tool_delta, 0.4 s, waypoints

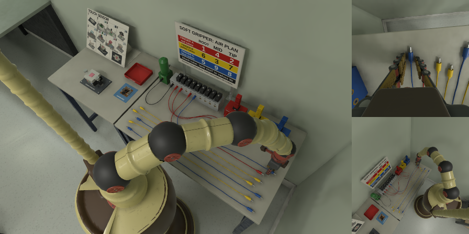R 392 1275 427, 0 100 0, -63 0 -78, 27. Base. Camera 2135, -7 85 52, 100 9 0

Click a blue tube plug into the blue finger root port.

R500500501500500500473
